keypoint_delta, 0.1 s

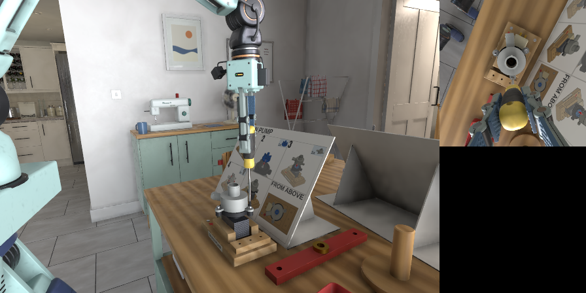R 61 108 569, 0 100 1, 39 -1 92, 30. Base. Camera 374, -1 20 98, 100 4 0

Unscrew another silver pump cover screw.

R500501499525499503475499493
